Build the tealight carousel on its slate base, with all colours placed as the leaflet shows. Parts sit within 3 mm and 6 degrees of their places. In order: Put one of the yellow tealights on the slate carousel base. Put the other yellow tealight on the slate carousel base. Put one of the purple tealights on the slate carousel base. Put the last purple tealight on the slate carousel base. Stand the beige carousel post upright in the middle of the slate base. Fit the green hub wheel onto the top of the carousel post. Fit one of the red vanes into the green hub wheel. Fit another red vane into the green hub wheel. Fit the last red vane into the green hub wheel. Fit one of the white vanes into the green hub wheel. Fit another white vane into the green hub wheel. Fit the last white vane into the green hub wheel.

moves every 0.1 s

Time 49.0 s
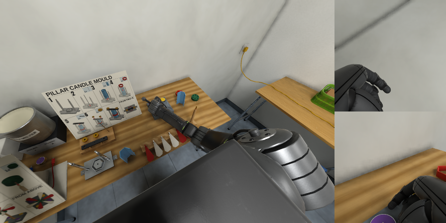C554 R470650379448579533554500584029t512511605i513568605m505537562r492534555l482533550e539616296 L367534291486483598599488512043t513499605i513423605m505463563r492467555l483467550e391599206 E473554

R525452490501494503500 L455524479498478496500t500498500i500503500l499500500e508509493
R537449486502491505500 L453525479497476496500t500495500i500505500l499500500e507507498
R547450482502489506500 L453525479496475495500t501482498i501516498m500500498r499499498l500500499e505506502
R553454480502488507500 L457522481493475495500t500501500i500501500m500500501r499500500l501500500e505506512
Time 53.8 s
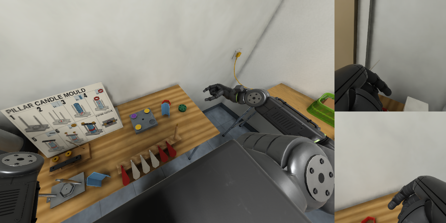C554 R546599348418558504505500600030t513510605i513568605m505537562r492534555l482533550e613579255 L291572259430564532542500591036t513494605i513427605m505463562r492466555l482467550e398581257 E473554

hold
hold
hold
hold
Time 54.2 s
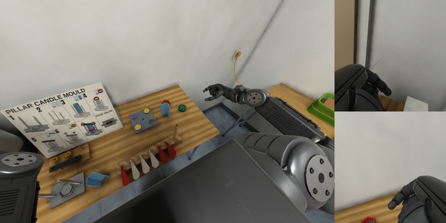C554 R546599348418558504504500600030t513510605i513568605m505537562r492534555l482533550e613579255 L291572259430564532542500591036t513494605i513427605m505463562r492466555l482467550e398581257 E473554

hold
Le502497504
L500499498e508487516
Le515473529
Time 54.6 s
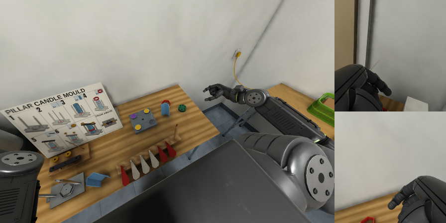C554 R546599348418558504504500600030t513510605i513568605m505537562r492534555l482533550e613579255 L291572259430564532542500591036t513494605i513427605m505463562r492466555l482467550e398580258 E473554

Le519459537
Le520451536
Le517447530
Le513443523
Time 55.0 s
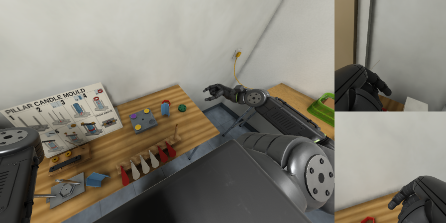C554 R546599348418558504505500600030t513510605i513568605m505537562r492534555l482533550e613578255 L291572259430564532542500591036t513494605i513427605m505463562r492466555l482467550e404566269 E473554

Le510442516
Re500500501 Le506442509
Le504446503
Le500448497
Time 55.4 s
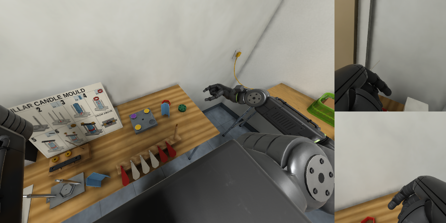C554 R546599348418558504504500600030t513510605i513568605m505537562r492534555l482533550e613579255 L291572259430564532542500591036t513494605i513427605m505463562r492466555l482467550e406548273 E473554

Le498453493
Le496459490
Le497471491
hold
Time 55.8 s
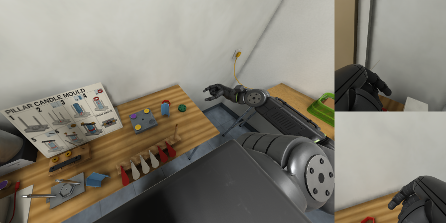C554 R546599348418558504504500600030t513510605i513568605m505537562r492534555l482533550e613579255 L291572259430564532542500591036t513494605i513427605m505463562r492466555l482467550e406533271 E473554

hold
hold
L500500499
hold
hold
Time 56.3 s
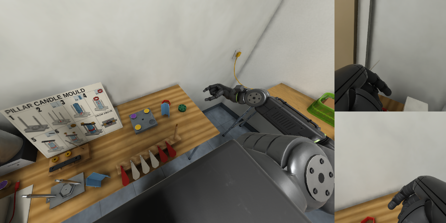C554 R546599348418558504504500600030t513510605i513568605m505537562r492534555l482533550e613578255 L291572259430564532542500591036t513494605i513427605m505463562r492466555l482467550e405532270 E473554

L502503499
L505508499
L510519501499500497500
L516532502498500494500
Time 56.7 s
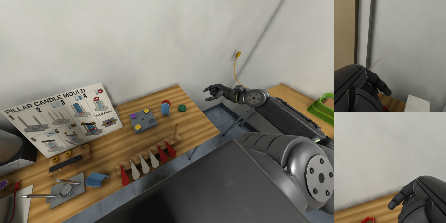C554 R546599348418558504504500600030t513510605i513568605m505537562r492534555l482533550e613579255 L293576259431565532542500591036t513494605i513427605m505463562r492466555l482467550e406533271 E473554

L520543503496500492500e508516509
L523550503496499490500e509518509
L524553503495499490500e507519508
L524554503495499489500e504519506
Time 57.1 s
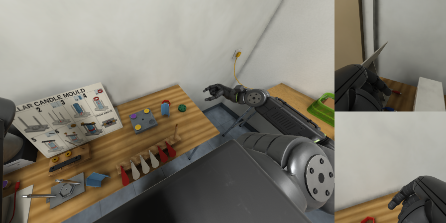C554 R546599348418558504504500600030t513510605i513568605m505537562r492534555l482533550e613579255 L301592261438573528541500591036t513494605i513427605m505463562r492466555l482467550e409538274 E473554

L523555502496500491500e503520505
L521556502497500493500e502519503
L518557501e502526503
L514558499e499533501
